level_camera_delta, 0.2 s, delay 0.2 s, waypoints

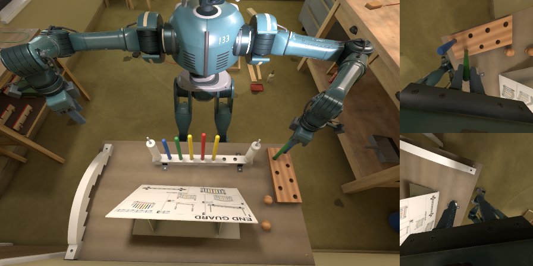R -391 477 345, 0 100 1, -49 -1 87, 48. L 354 600 311, 0 100 0, -51 0 -86, 15. Base. Camera 807, 0 87 50, 100 -1 0

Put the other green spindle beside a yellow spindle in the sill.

R500501500499501499500 L500468500499500500485 B499500500
